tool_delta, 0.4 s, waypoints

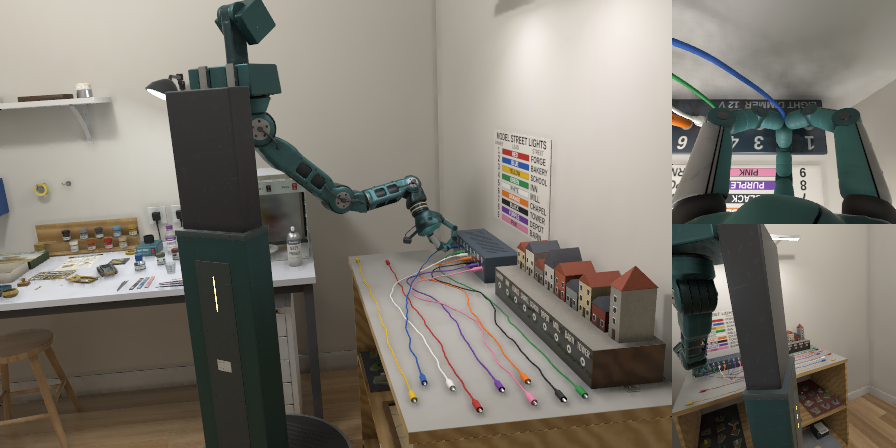R 349 532 1763, 63 78 5, 32 -31 89, 1, tips 0 -10 137, 9 5 137, -5 3 135. Base. Camera 572, -2 24 97, 100 7 0

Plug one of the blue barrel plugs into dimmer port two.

R502499499500500500514t500494499i504502499m492505501 B500500500
